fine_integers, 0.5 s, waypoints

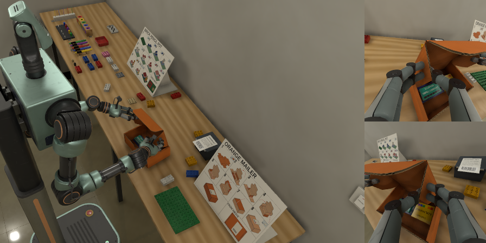R 495 -112 927, 77 49 -40, 44 -87 -21, 2, tips 0 -10 146, 12 10 148, -12 8 146. L 494 96 927, 78 -49 -40, -44 -87 21, 1, tips 0 10 146, 12 -9 147, -12 -8 145. Base. Camera -148 -1055 2158, 47 55 -69, 80 -60 6
49467,-11220,92666,-22894,-3840,-13984,229,0,-1030,14591,1151,1003,14766,-1151,814,14647,49377,9578,92703,22878,-3802,14063,142,0,985,14590,1152,-908,14720,-1152,-827,14528,0,0,0

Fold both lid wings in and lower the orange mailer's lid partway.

47504,-10135,90961,-21028,-3863,-16376,0,0,637,13738,1151,-670,14062,-1151,-543,14163,47477,8493,90991,21082,-3740,16482,0,0,-444,13883,1151,840,13956,-1152,211,14272,1,-14,2
